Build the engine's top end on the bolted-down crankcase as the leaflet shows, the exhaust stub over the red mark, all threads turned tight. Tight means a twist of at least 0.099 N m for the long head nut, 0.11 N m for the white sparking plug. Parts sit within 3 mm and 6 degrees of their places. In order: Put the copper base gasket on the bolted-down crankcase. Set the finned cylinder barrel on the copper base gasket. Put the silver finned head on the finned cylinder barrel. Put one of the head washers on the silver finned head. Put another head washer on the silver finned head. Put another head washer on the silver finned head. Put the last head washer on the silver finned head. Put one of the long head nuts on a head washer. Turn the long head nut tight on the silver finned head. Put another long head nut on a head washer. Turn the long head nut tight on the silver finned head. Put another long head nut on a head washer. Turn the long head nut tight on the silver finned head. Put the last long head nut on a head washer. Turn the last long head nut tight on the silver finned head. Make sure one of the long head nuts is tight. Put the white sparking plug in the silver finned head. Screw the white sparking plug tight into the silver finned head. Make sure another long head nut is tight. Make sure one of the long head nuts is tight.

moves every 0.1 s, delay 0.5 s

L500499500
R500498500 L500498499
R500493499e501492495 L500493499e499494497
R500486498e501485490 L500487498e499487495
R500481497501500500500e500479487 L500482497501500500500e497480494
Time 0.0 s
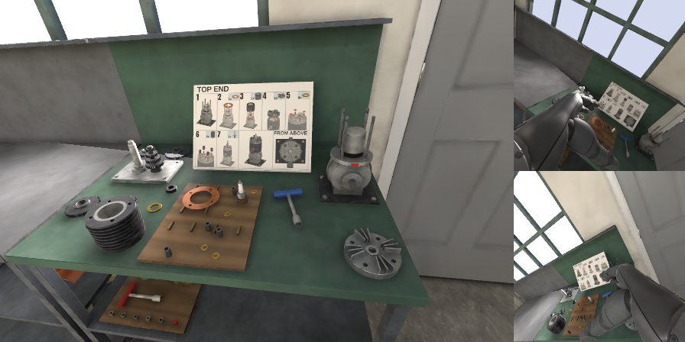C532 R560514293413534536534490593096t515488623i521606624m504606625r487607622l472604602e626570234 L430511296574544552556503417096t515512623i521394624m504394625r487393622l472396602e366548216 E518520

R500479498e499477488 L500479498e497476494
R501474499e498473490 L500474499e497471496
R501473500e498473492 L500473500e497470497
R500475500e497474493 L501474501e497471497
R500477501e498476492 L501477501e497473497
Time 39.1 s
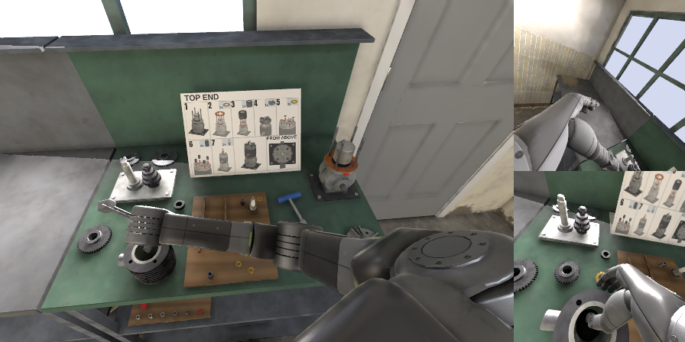C545 R431652335462592489522521595051t515514624i521580626m504580625r488581621l473583610e522616312 L387510242507543590600503491096t515512623i521394624m504394625r487393622l472396602e410538134 E466545

Rt500503500i500494500m500495500r500495500l500496500
Rt500503500i500494500m500495500r500495500
Rt500504500i500494500m500495500r500495500l500496500
Rt500504500i500499500m499500500r500495500l500496500
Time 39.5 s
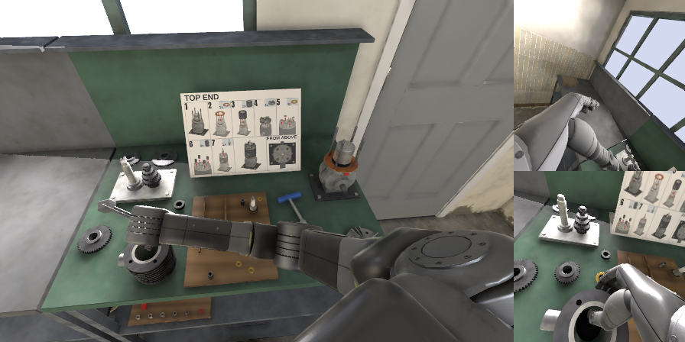C545 R431652335462592489522521595038t515520624i521572626m504573625r488574621l473578610e522616312 L387510242507543590600503491096t515512623i521394624m504394625r487393622l472396602e410538134 E466545

Rt501507499i500495498m500498499r500494500l500492500
Rt502523493i500487495m500494497r500495500l500490500
Rt503530490i499483494m501491497r500496499
Rt504533487i499482493m501490496r501494498
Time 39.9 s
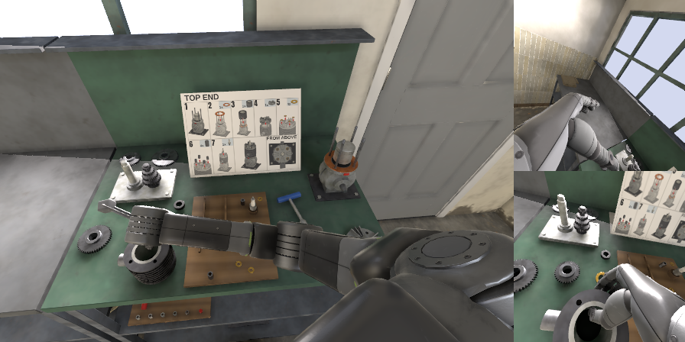C545 R431652335462592489522521595028t515523624i521565626m504567625r488567621l472574610e522616312 L387510242507543590600503491096t515512623i521394624m504394625r487393622l472396602e410538134 E466545

Rt505535485i499480492m500490496r501493498
Rt506538483i499478491m500489496r501493497
hold
hold
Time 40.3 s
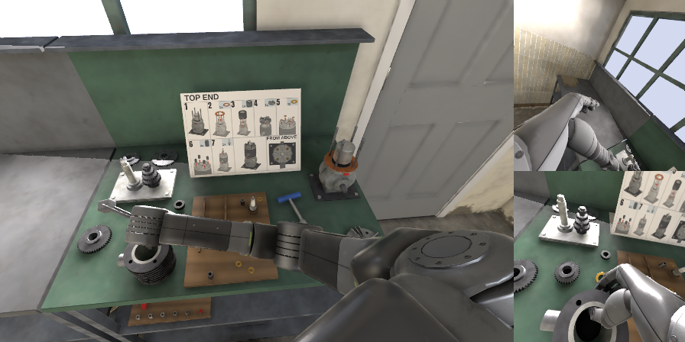C545 R431652335462592489522521595025t515525624i521563625m504566625r487563622l472565610e522616312 L387510242507544590600503491096t515512623i521394624m504394625r487393622l472396602e410538134 E466545

Rm501488495
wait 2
R501498502497501500500
R500497502494501499500e496495504
R500494502492501498500
R500490502492501498500
R500486502492501499500
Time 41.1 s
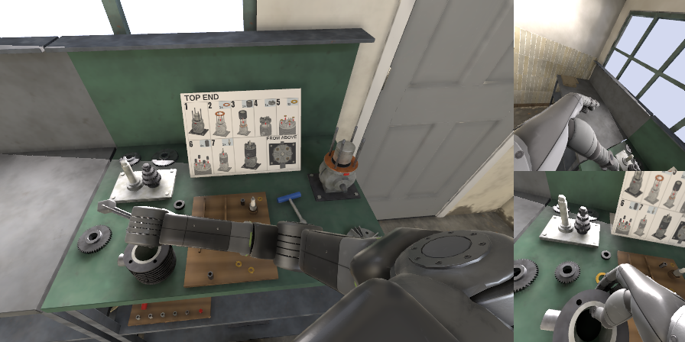C545 R431652335462592489521520596022t514527624i519563625m504565625r488562621l472561610e522616312 L387510242507543590600503491096t515512623i521394624m504394625r487393622l472396602e410538134 E466545

R499481502492501499500
R499479501t507538482m500488495r501494498
R501480500
R503477501e499494507
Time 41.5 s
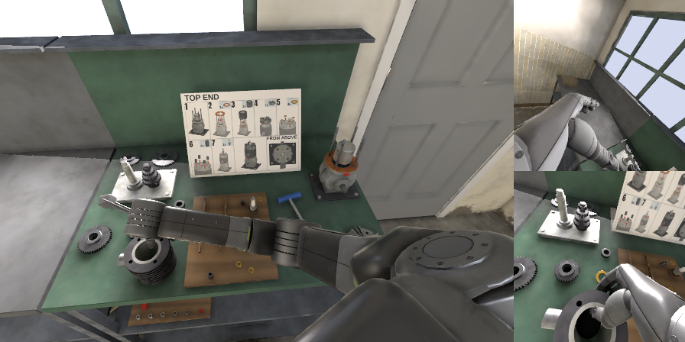C545 R431651335464592482523527594023t513526624i519563625m504565625r488563622l472561610e522615313 L387510242507544590600503491096t515512623i521394624m504394625r487393622l472396602e410538134 E466545

R503478502e499492510
R502482501e500491511
R502490500e501492508
R501492500497500501500e500495505
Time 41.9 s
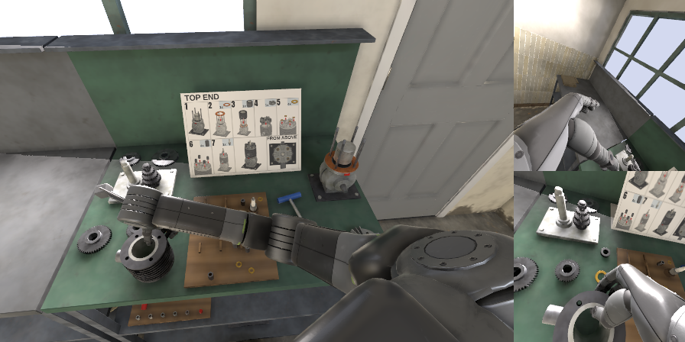C545 R431647335466591477524532592024t513527624i519564625m504567625r488563622l472561610e519613313 L387510242507544590600503491096t515512623i521394624m504394625r487393622l472396602e410538134 E466545

R501493501496500501500e500497503
Re500499502
R502493501496500501500
hold
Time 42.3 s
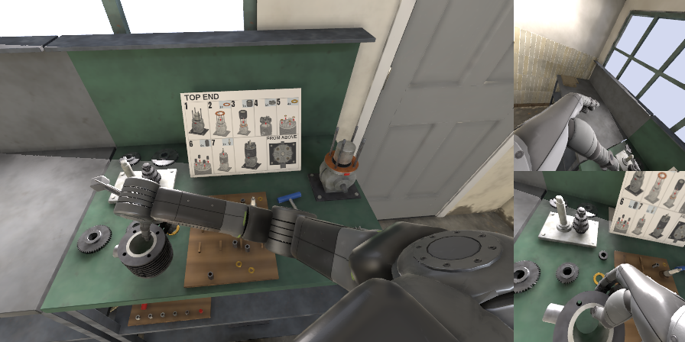C545 R431642335466591478524532592024t512527624i519564625m504567625r488564622l472561610e519611316 L387510242507544590600503491096t515512623i521394624m504394625r487393622l472396602e410538134 E466545

hold
R507491502497499501500e506496506
R512489505497497501500e512493512
R519485509497494501500e519490518
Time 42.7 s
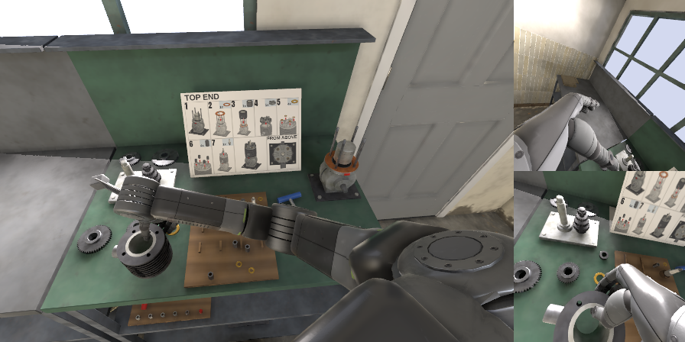C545 R431642335465591476524533591024t512527624i519564625m504567625r488564622l472561610e519610317 L387510242507544590600503491096t515512623i521394624m504394625r487393622l472396602e410538134 E466545

R523483511497492500500e523490518
R528479514497490500500e527490517
R531477515497488501500e530490516
R534474517497486501500e534488517
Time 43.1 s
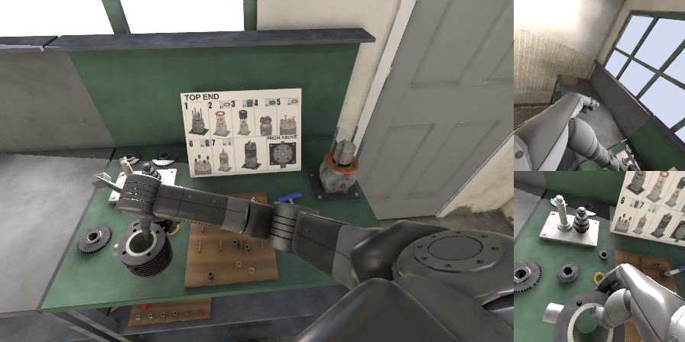C545 R432641336465590475523534591024t513527624i519565625m504567625r488564622l472561610e520610318 L387510242507544590600503491096t515512623i521394624m504394625r487393622l472396602e411538134 E466545

R536472518497485500500e535486516
R538470519497485500500e535484515
R537470518497486500500e535482514
R536470518497486500500e533481512
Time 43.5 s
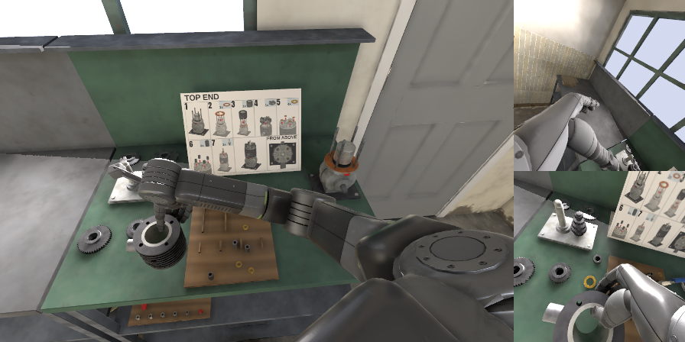C545 R441636340469590471512534593024t513527624i519565625m504567625r488564622l472561610e529606324 L387510242507544590600503491096t515512623i521394624m504394625r487393622l472396602e410538134 E466545

R536469518497485500500e532481510
R537470519497485500500e531480508
R536471518497486499500e529480507
R535470518497486499500e526479506
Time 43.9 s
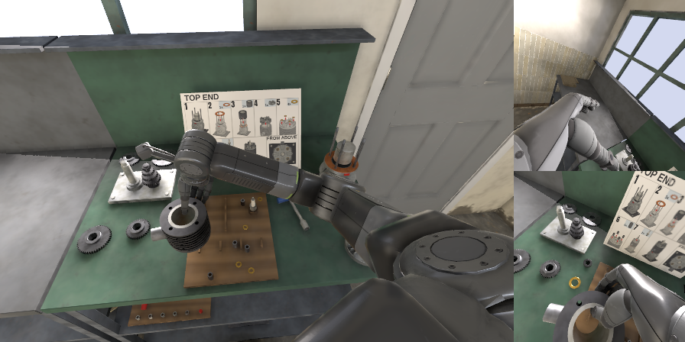C545 R456627347475590465492534594024t512527624i519565625m504567625r488564622l472561610e543602330 L387510242507544590600503491096t515512623i521394624m504394625r487393622l472396602e410538134 E466545

R535470518497486499500e525480505
R536470518497486499500e522480504
R536471518497486499500e521482502
R535471518498485499500e518481502
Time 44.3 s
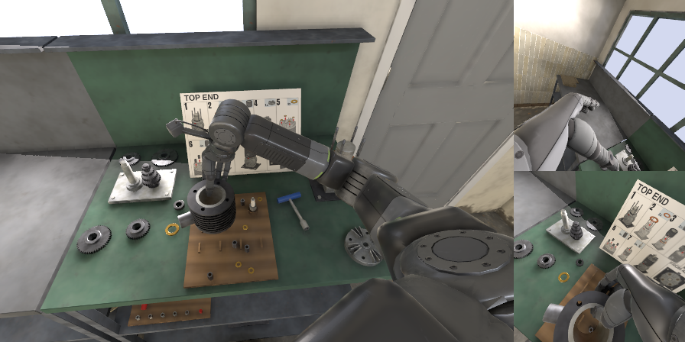C545 R470618354482590460472534590024t512527624i519565625m504567625r488564622l472561610e557595334 L387510242507544590600503491096t515512623i521394624m504394625r487393622l472396602e410538133 E466545

R535471518498485498500e516481502
R536472517498486498500
R536473517497486498500
R536474518498486498500
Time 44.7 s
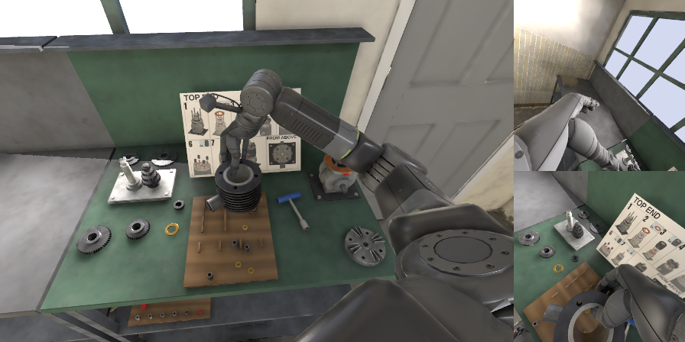C546 R483609360490590458456534583024t512527624i519565625m504567625r488564622l472561610e568587335 L387510242507544590600503491096t515512623i521394624m504394625r487393622l472396602e410538133 E466545

R536474518498485498500
R537476517498485498500
R537477517498486498500
R537479517499486498500
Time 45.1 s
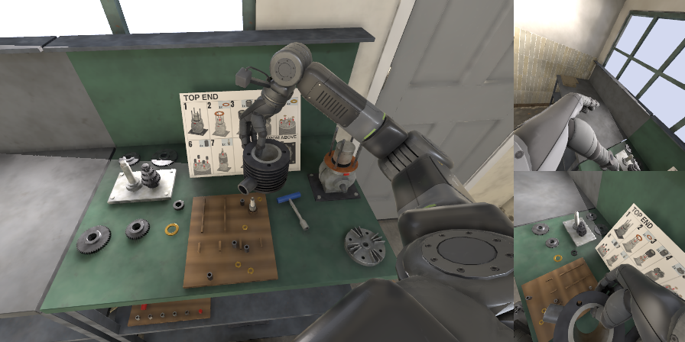C546 R500599368500590457438534571024t512527624i519565625m504567625r488564622l472561610e576580335 L387509242507544590600503491096t515512623i521394624m504394625r487393622l472396602e409538133 E466545

R537480517499485498500e503478503
R538483517499485497500e502477503
R539485518499486497500e500476504
R539489518499486497500e496480504
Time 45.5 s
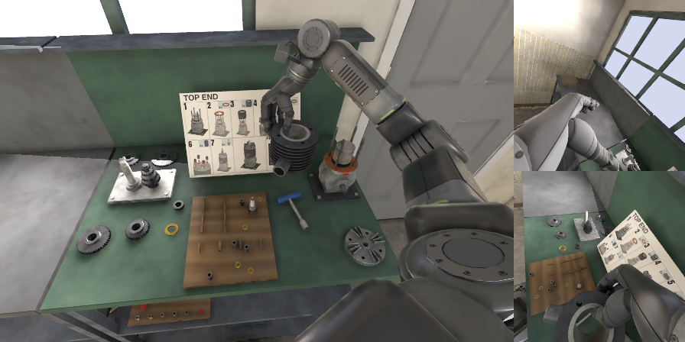C546 R515591375508590457424534556024t512527624i519565625m504567625r488564622l472561610e579574335 L387509242507544590600503491096t515512623i521394624m504394625r487393622l472396602e409538133 E466545

R539491518499485497500e498483503 Le500499501
R536494516499486497500
R532497515499487497500
R526499512500489497500
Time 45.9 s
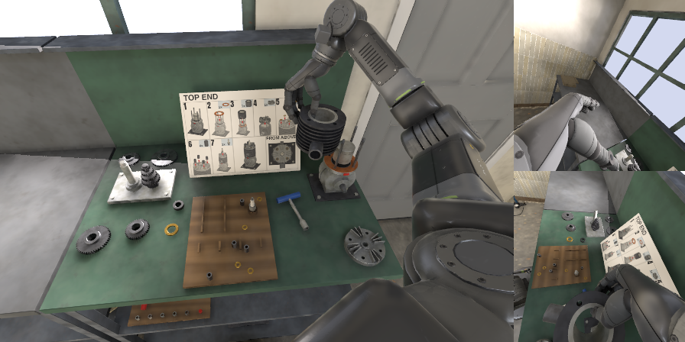C546 R532586383517590460414533539024t512527624i519565625m504567625r488564622l472561610e582567335 L387509242507544590600504491096t515512623i521394624m504394625r487393622l472396602e409538133 E466545

R520500509500491497500
R514499506500493496500
R508497503500495496500
R503495501
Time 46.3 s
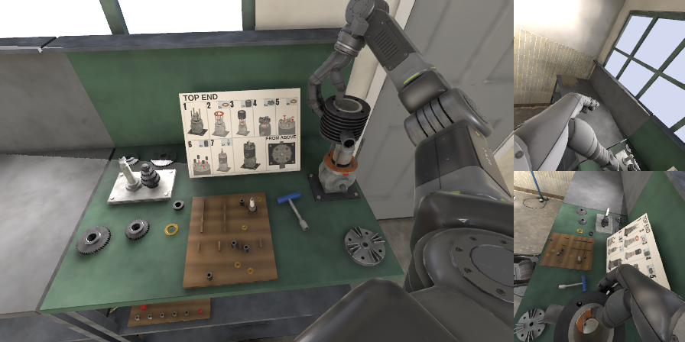C546 R548585391524590463408533521024t512527624i519565625m504567625r488564622l472561610e581560337 L387509242507544590600503491096t515512623i521394624m504394625r487393622l472396602e409538133 E466545

hold
hold
R498494498501500496500
R498494498502500495500
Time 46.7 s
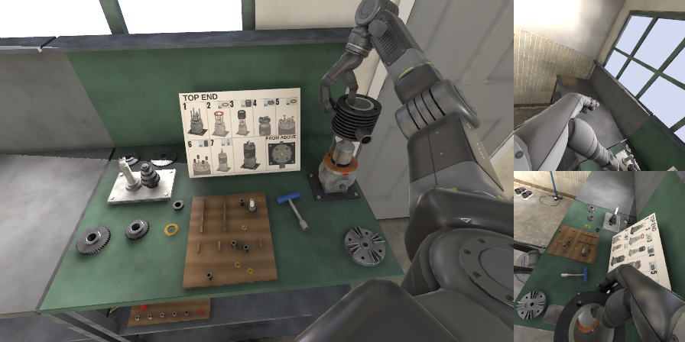C546 R557588395528590466406533510024t512527624i519565625m504567625r488564622l472561610e576557339 L386509242507544590600503491096t515512623i521394624m504394625r487393622l472396602e409538133 E466545

hold
R498493498501500496500
hold
hold
